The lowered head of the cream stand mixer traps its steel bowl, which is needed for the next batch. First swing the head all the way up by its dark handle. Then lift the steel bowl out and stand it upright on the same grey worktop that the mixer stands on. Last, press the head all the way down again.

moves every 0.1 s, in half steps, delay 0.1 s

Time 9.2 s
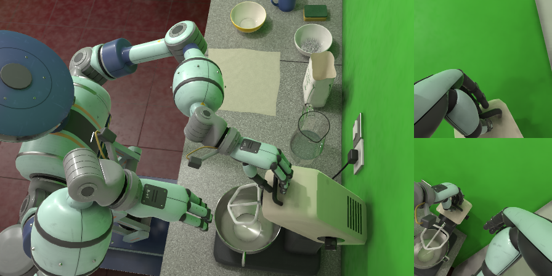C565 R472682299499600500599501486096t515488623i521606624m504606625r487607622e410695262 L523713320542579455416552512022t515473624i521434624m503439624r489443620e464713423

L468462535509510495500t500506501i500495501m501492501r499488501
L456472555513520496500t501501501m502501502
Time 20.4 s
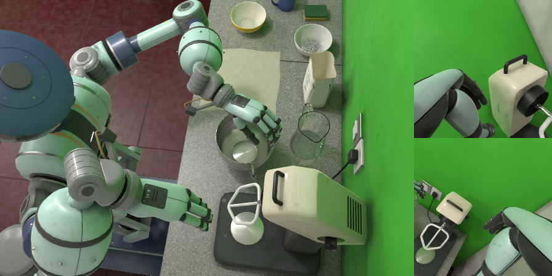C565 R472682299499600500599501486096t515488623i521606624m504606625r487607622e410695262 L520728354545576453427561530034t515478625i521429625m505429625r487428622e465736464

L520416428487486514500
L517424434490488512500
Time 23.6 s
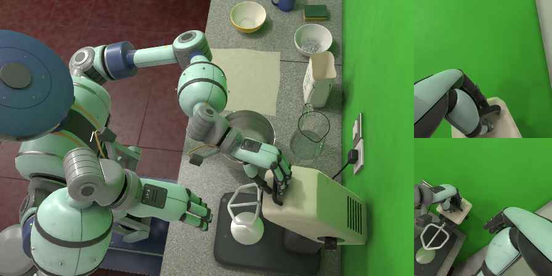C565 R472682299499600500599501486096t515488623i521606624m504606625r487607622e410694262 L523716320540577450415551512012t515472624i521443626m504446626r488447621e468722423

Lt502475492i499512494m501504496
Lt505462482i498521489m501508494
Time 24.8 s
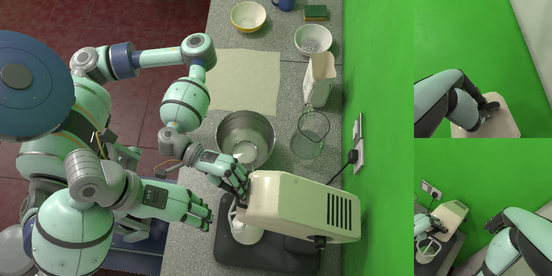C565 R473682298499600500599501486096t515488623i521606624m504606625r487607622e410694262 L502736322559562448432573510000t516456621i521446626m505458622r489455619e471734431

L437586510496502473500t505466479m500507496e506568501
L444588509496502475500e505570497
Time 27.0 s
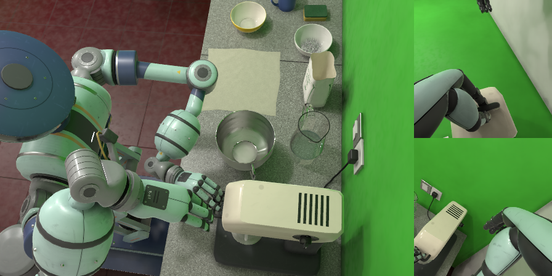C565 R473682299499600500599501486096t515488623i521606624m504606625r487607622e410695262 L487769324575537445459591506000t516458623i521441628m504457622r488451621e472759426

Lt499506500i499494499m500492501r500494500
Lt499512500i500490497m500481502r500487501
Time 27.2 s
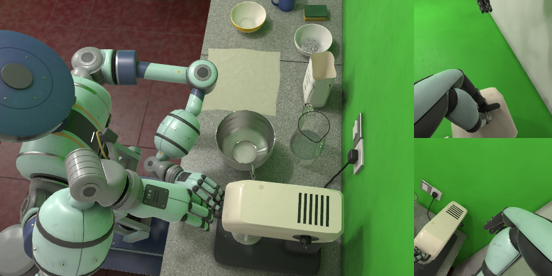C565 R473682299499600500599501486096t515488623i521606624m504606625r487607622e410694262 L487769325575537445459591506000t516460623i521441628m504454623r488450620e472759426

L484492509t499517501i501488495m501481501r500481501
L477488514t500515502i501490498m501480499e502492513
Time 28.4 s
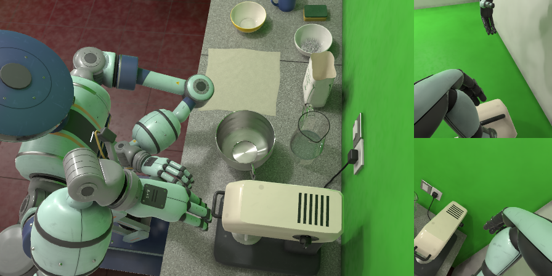C565 R472682299499600500599501486096t515488623i521606624m504606625r487607622e410695262 L463765334575537445459591506051t515486624i521421625m504421625r487421621e467777425

hold
hold
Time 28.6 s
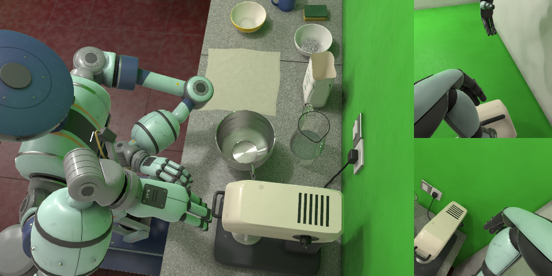C565 R472682299499600500599501486096t515488623i521606624m504606625r487607622e410694262 L462765334575537445459591506050t515486624i521421625m504421625r487421621e466779424

hold
hold
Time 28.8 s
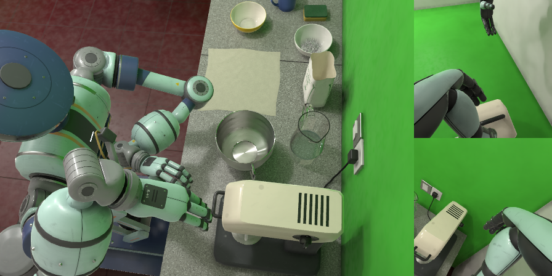C565 R472682299499600500599501486096t515488623i521606624m504606625r487607622e410694262 L462765334575537445459591506050t515486624i521421625m504421625r487421621e466779424

hold
hold
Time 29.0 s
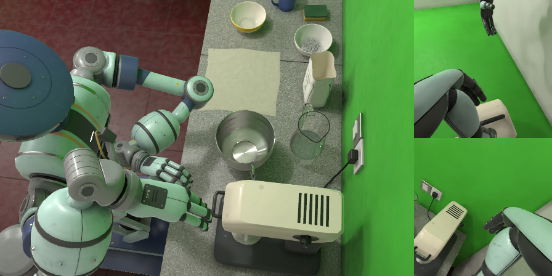C565 R472682299499600500599501486096t515488623i521606624m504606625r487607622e410694262 L462765334575537445459591506050t515486624i521421625m504421625r487421621e466779424

hold
hold
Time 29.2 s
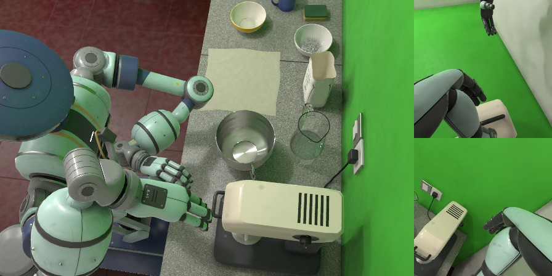C565 R472682299499600500599501486096t515488623i521606624m504606625r487607622e410694262 L462765334575537445459591506050t515486624i521421625m504421625r487421621e466779424

done
